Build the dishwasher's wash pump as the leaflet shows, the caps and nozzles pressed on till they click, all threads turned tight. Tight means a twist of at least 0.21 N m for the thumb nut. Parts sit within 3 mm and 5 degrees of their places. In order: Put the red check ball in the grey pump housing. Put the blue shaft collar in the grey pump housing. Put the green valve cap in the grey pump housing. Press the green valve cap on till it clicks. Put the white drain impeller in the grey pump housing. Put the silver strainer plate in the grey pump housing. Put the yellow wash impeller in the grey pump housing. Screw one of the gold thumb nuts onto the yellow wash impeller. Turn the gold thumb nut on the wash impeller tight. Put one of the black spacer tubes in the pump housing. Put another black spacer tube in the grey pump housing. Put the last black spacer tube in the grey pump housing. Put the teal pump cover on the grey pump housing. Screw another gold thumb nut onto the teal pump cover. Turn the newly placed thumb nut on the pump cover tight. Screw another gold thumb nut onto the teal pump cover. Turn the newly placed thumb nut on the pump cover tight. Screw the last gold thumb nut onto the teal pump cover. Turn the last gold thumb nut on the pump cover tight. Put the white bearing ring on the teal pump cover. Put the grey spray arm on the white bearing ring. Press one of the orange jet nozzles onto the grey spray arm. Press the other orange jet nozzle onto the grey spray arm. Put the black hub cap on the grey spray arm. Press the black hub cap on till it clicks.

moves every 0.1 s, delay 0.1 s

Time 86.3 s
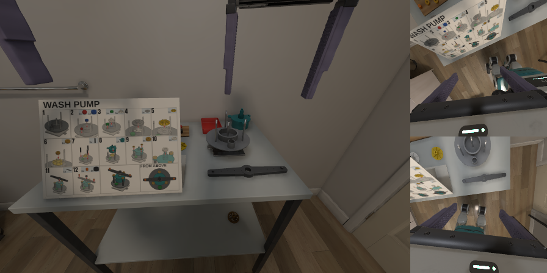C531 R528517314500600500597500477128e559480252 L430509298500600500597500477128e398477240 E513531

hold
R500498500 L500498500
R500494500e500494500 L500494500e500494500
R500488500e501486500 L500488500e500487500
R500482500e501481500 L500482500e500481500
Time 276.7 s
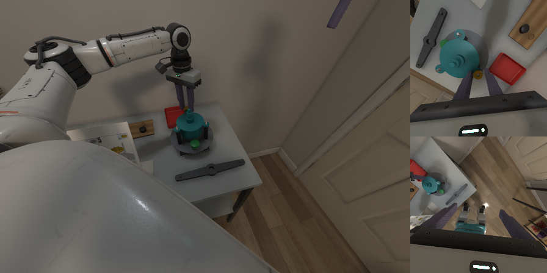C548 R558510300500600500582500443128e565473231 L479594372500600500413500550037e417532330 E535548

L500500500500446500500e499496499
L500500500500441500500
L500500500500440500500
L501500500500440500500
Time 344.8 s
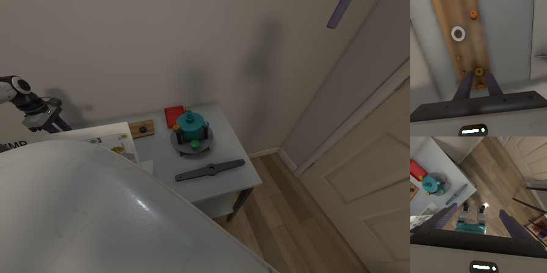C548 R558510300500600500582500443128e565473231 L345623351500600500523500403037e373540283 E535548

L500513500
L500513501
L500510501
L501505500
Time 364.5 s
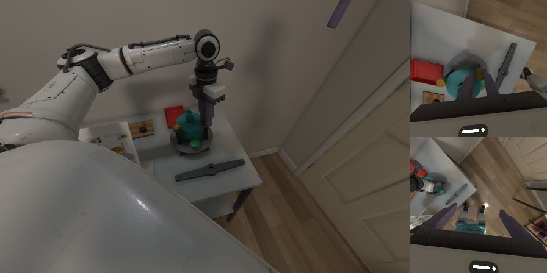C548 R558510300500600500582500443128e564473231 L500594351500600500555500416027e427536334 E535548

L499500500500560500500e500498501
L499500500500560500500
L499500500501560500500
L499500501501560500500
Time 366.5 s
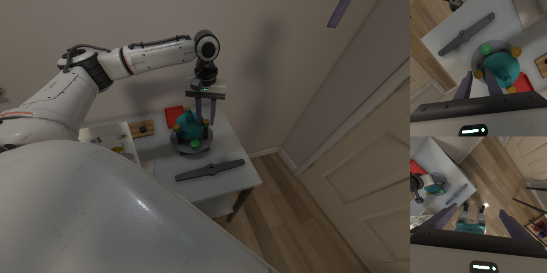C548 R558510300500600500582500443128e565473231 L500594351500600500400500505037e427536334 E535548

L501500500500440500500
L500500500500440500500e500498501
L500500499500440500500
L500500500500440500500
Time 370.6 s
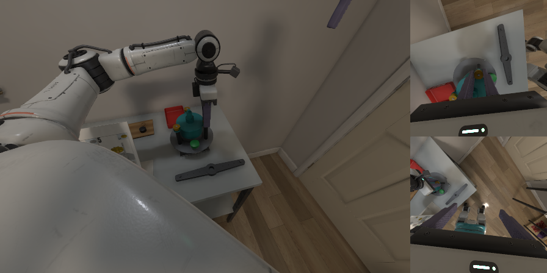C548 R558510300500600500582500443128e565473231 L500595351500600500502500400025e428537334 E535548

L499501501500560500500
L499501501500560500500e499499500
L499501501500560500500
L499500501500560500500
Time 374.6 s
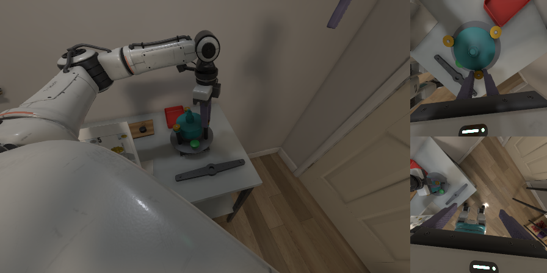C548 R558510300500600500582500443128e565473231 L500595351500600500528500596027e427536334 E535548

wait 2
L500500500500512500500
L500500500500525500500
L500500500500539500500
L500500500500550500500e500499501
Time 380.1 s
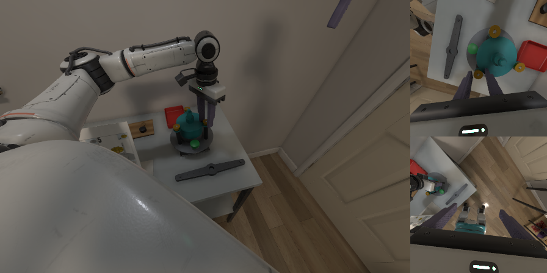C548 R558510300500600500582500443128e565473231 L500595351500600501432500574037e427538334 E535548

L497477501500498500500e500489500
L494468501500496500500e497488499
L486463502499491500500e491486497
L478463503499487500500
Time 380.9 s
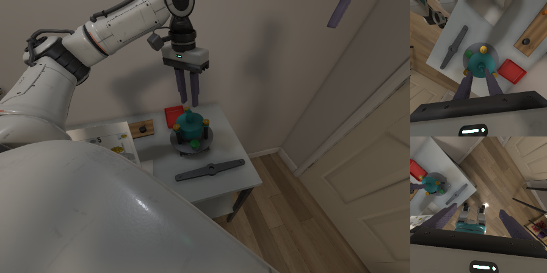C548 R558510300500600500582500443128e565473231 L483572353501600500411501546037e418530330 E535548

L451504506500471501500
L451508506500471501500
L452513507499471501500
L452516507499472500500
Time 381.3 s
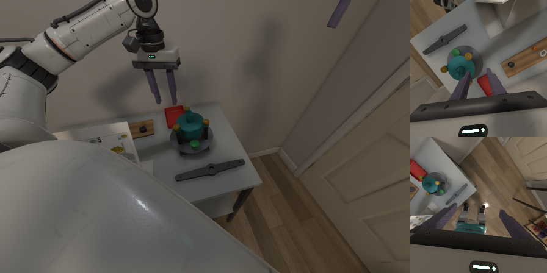C548 R558510300500600500582500443128e565473231 L461574356501600500400501504048e402532322 E535548

L453517506500473500500
L453519506500473501500
L453520506500472501500
L454521506500473500500
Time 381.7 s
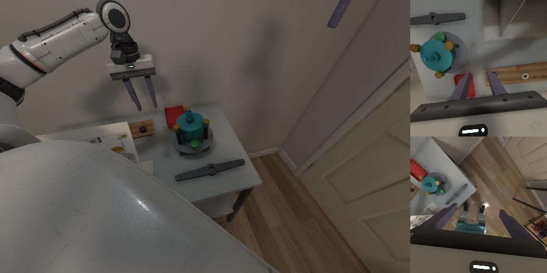C548 R558510300500600500582500443128e565473231 L441582359500600500407500462048e389534311 E535548

L454523506500473500500
L454524506500473501500
L455524507500473501500e487501481
L455524506500474500500e489502483
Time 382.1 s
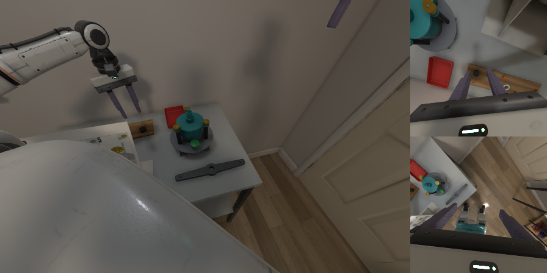C548 R558510300500600500582500443128e565473231 L421592361500600499431500428048e381535300 E535548

L455525506500474500500e491501485
L455526506500474501500e493500488
L456526506500474501500e496499491
L456527506501474501500e496500494
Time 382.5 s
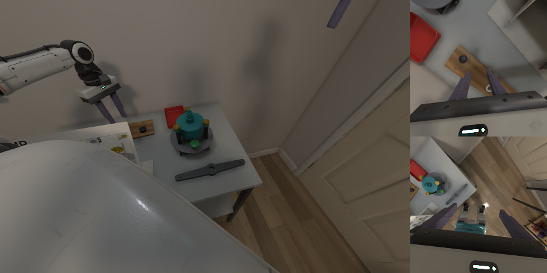C548 R558510300500600500582500443128e565473231 L401603364501600499464499407048e378535293 E535548

L455527506501474500500e498501497
L456526507500474500500
L460524505500476501500
L467521504500480501500
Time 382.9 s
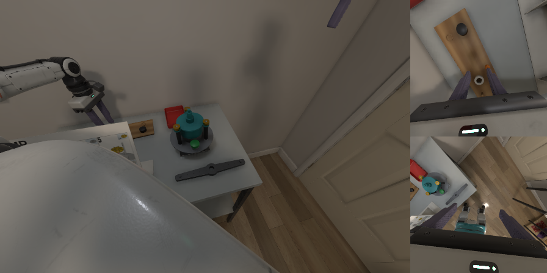C548 R558510300500600500582500443128e565473231 L382615367501600499503499400048e377535293 E535548

L476514503501486501500
L484509503501491501500
L492505502500495500500
L497502501500498500500
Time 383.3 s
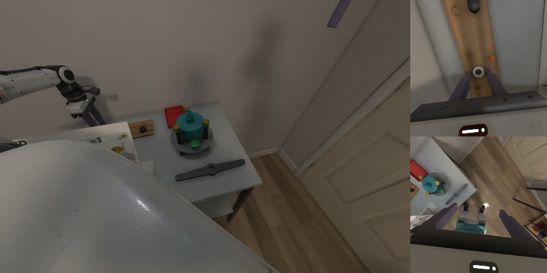C548 R558510300500600500582500443128e565473231 L372621368501600500523500403048e378536295 E535548

L499500500
hold
hold
hold
L499503500
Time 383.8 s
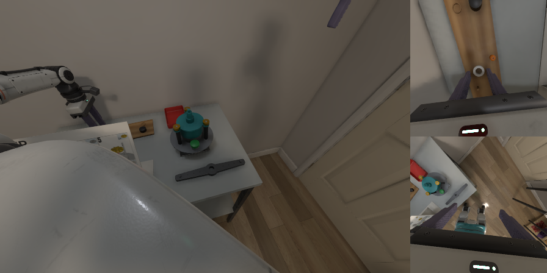C548 R558510300500600500582500443128e565473231 L371621368500600500524500403048e378536295 E535548

L499507499
L499512499
L500515499
L500514500
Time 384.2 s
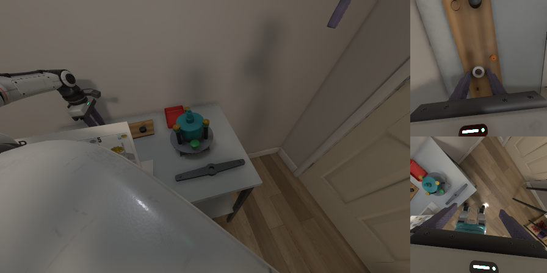C548 R558510300500600500582500443128e565473231 L371625368500600500524500403048e379536296 E535548

L500510500
L500505500
L500502500
hold
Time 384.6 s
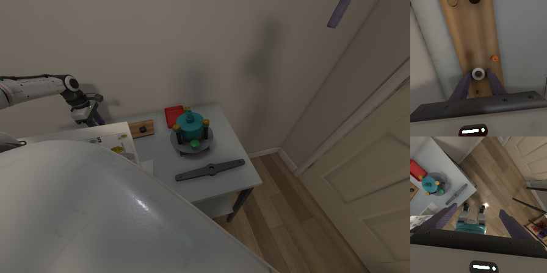C548 R558510300500600500582500443128e565473231 L371629368500600500523500403048e380536297 E535548

L500500500500500501480
hold
L500500500
hold
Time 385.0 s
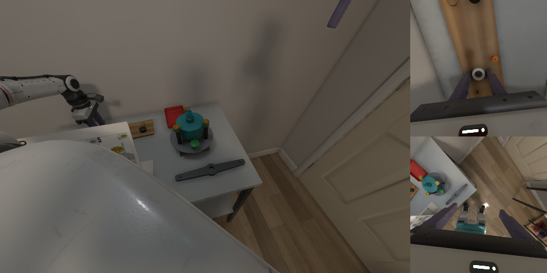C548 R558510300500600500582500443128e565473231 L371629368500600500524500403038e379536297 E535548

hold
hold
L500501500500500500491
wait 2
L502496500
L505491499
L514483499
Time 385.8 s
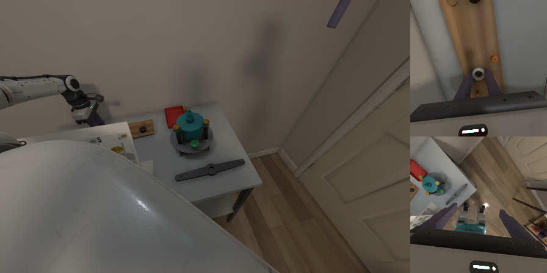C548 R558510300500600500582500443128e565473231 L371628367500600500524500403035e379536297 E535548

L525475498
L537469496
L546465495
L552464494499499499500e498502498
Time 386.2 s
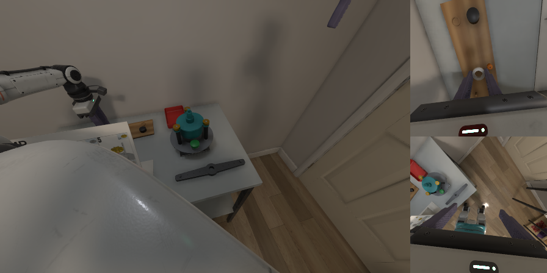C548 R558510300500600500582500443128e565473231 L382618367499600501523501403035e377535293 E535548

L556465494
L557466494
L558468493
L559469493
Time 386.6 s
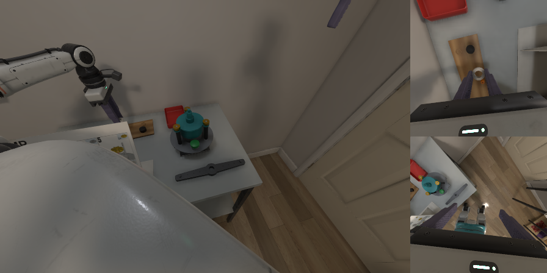C548 R558510300500600500582500443128e565473231 L405602364499600500524501403035e378535294 E535548

L560471494
L560473494
L561475493
L562476493
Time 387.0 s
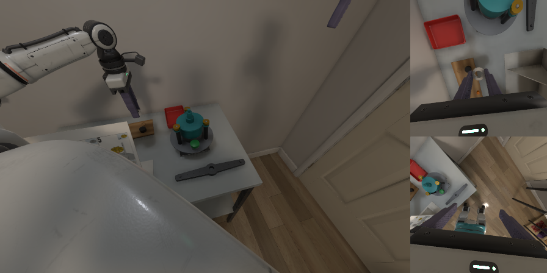C548 R558510300500600500582500443128e564473231 L431589361500600500524500403035e384535304 E535548

L562479493
L563482493500499500500e537493533
L562486494e540490531
L558491494
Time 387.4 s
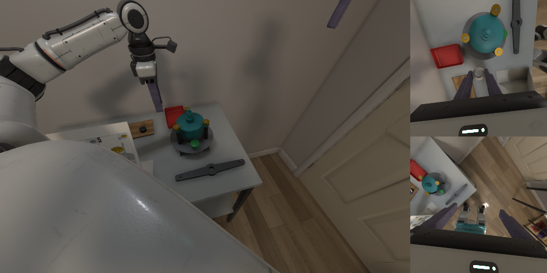C548 R558510300500600500582500443128e565473231 L458580358499600500525500403035e398534319 E535548

L550496495
L537499496
L524502497
L513502499
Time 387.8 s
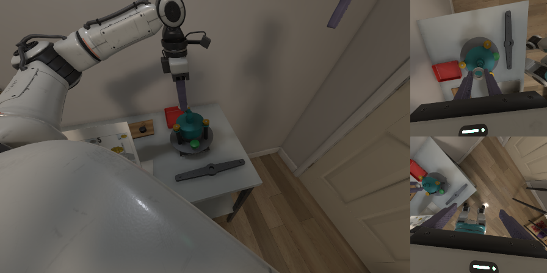C548 R558510300500600500582500443128e564473231 L480578356499600500525500403035e413531329 E535548

L506501500
hold
hold
hold
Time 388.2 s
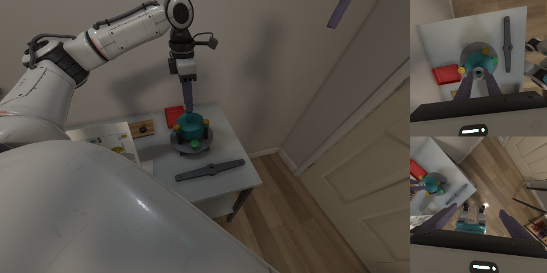C548 R558510300500600500582500443128e565473231 L484578356500600500525500403035e416531330 E535548

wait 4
L500503499
L500506499
L500510499
L500512500
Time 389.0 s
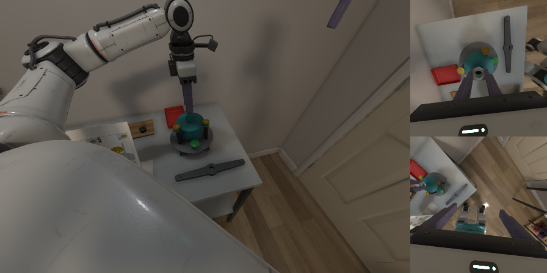C548 R558510300500600500582500443128e565473231 L484580355500600500525500403035e416532330 E535548

L500510500
L500506500
hold
hold
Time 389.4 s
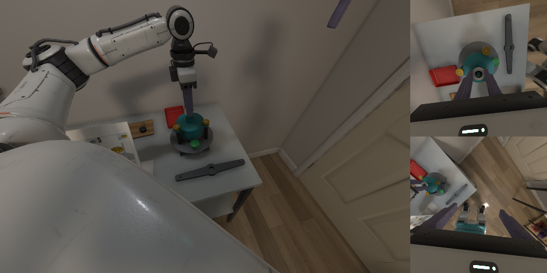C548 R558510300500600500582500443128e565473231 L483584355500600500525500403035e415533329 E535548

L500500500
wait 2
L500503500
L500506500
L500511500
L500513500
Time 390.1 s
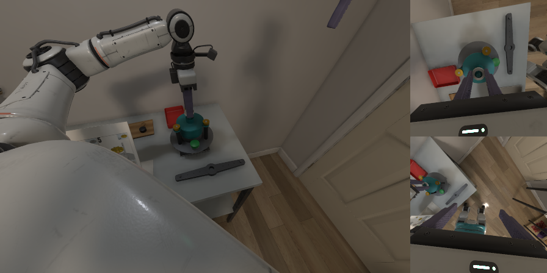C548 R558510300500600500582500443128e565473231 L483586355500600500525500403035e415534329 E535548

L500511500
L500508500
L500504500
hold
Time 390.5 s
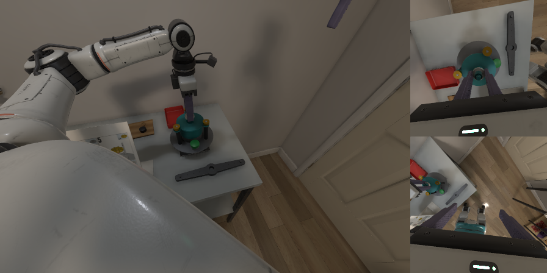C548 R558510300500600500582500443128e565473231 L483590355500600500525500403035e414535329 E535548

hold
L500500500500500500514
hold
hold
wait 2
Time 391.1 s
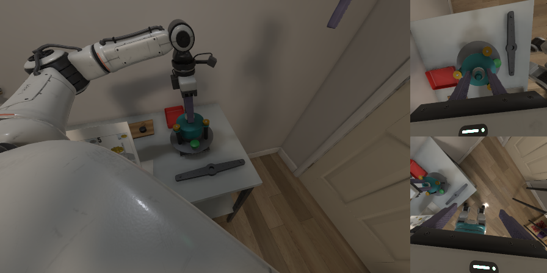C548 R558510300500600500582500443128e565473231 L483590355500600500525500403049e414535329 E535548

hold
L500495500
L500489500
L500481500
L501475499
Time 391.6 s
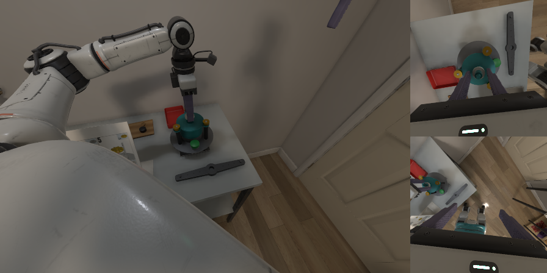C548 R558510300500600500582500443128e565473231 L483588355500600500525500403049e414535329 E535548

L503476496e506489502
L506481490500500500512
L513489478
L520498466
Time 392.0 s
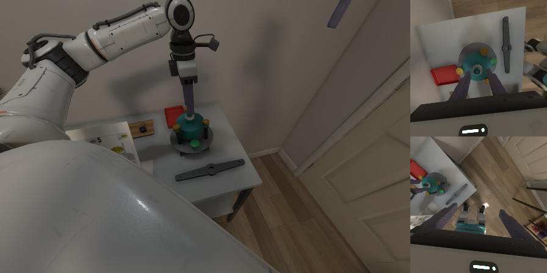C548 R558510300500600500582500443128e565473231 L485578353500600500525500403049e416531330 E535548

L526510457
L529521453499499500500
L527532454e521508507
L525541458e520512507
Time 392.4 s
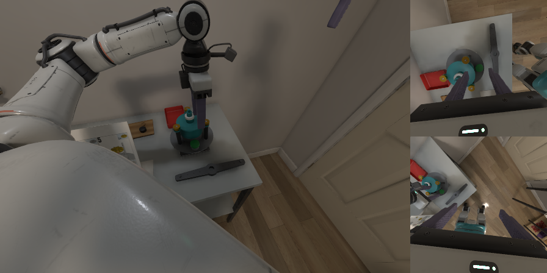C548 R558510300500600500582500443128e565473231 L495581336500600501526501403061e423532332 E535548

L521549465e520517505
L516555473e517522503
L510553483e511522501
L506547490
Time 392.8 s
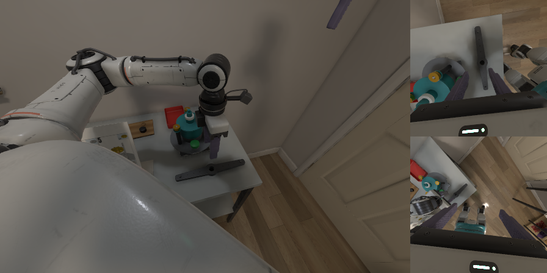C548 R558510300500600500582500443128e565473231 L504602320499600500526500403061e431539335 E535548

L503537495
L502525498
L501514500
L500506500
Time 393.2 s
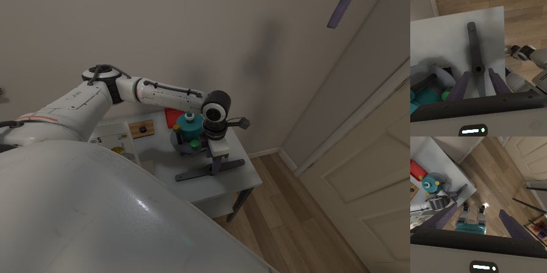C548 R558510300500600500582500443128e565473231 L506619317500600500526500403061e433546334 E535548

hold
hold
hold
Le501494501
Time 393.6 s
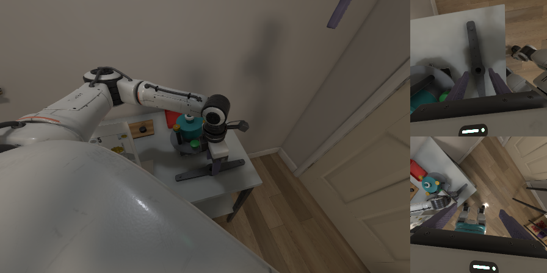C548 R558510300500600500582500443128e565473231 L506620317500600500526500403061e433547334 E535548

Le502486502
Le503482502
Re500500500 Le504479502
Le504479502
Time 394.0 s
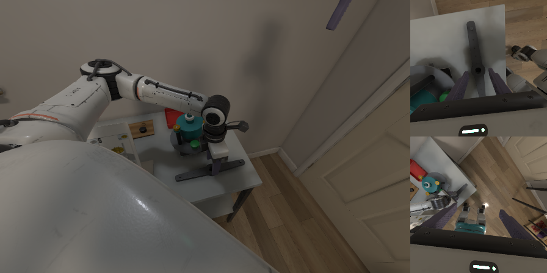C548 R558511300500600500582500443128e565473231 L506621317500600500526500403061e434543335 E535548

hold
hold
hold
hold
L499502501
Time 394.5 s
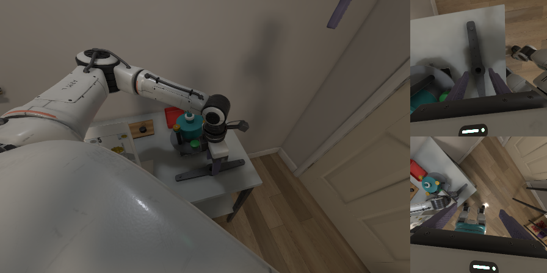C548 R558510300500600500582500443128e565473231 L506620317500600500526500403061e435537335 E535548

L498505501
L498509500
L499512500
L500515500
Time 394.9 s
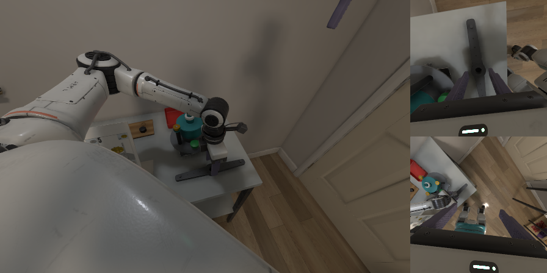C548 R558510300500600500582500443128e565473231 L506623317500600500526500403061e435538335 E535548

L500517500
L500513500
L500508500e504501500
L501504500
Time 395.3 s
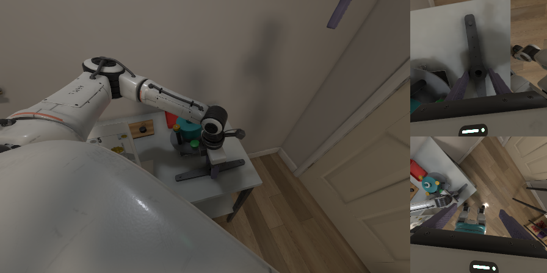C548 R558510300500600500582500443128e565473231 L506629317500600500526500403061e435541335 E535548

hold
hold
L500500500500500500479
hold
hold
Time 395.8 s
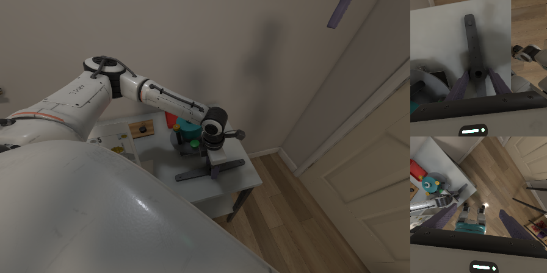C548 R558510300500600500582500443128e565473231 L506630317500600500526500403061e436541335 E535548

hold
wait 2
L500496500
L499489500
L499477501
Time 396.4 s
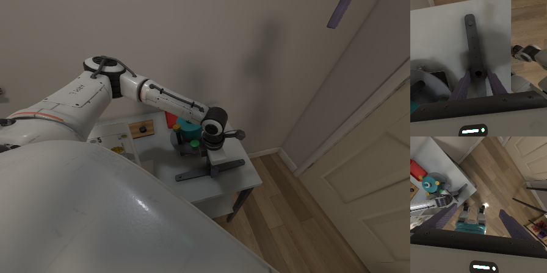C548 R558510300500600500582500443128e565473231 L506629317500600500526500403049e436541335 E535548

L499466502
L498454505
L495446509e488476497
L491442514e485473495
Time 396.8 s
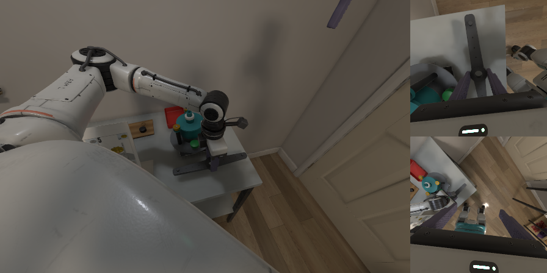C548 R558510300500600500582500443128e565473231 L505615319500600500526500403049e433535335 E535548

L488442519
L485446526
L481452534
L476461541
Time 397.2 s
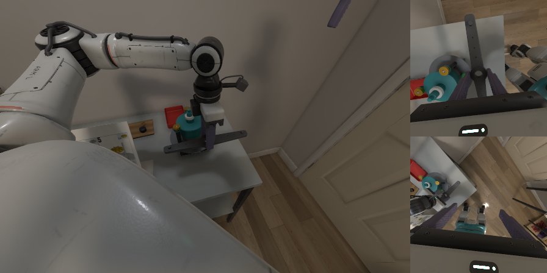C548 R558510300500600500582500443128e564473231 L500590327500600500526500403049e425525332 E535548

L473471545
L474483544e486497494
L477492540501501501500
L483499531
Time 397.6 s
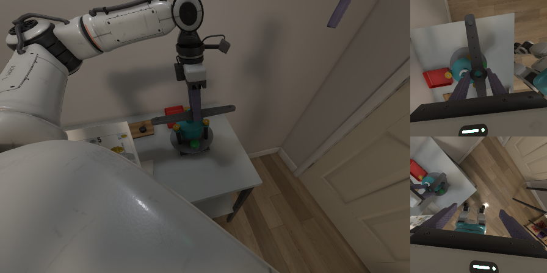C548 R558510300500600500582500443128e565473231 L489577345501600499526499403049e417523329 E535548

L488503520
L494503511
L497501505
hold
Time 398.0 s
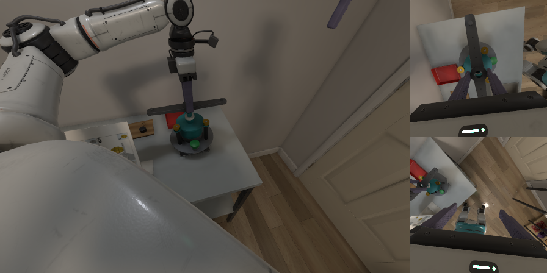C548 R558510300500600500582500443128e565473231 L484577355500600500525500403049e415524328 E535548

hold
hold
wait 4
L501502500
L501506499
